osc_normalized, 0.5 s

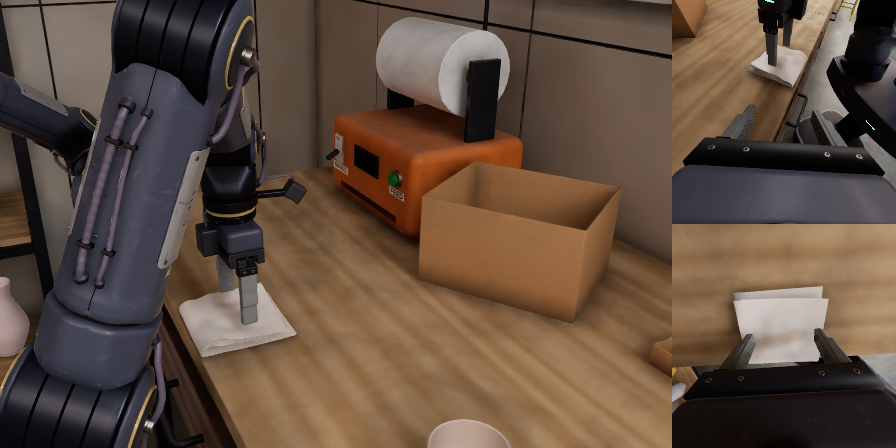R 391 -189 923, 0 0 -100, -70 -71 0, 86. L 471 11 957, -38 -76 -53, -89 45 0, 80. Camera -334 -585 1383, 87 30 -40, 33 -94 0

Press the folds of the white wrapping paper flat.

[-0.063, 0.011, 0.088, 0.000, 0.000, 0.000, -0.56, -0.003, 0.001, 0.001, 0.000, 0.000, 0.000, -0.46]
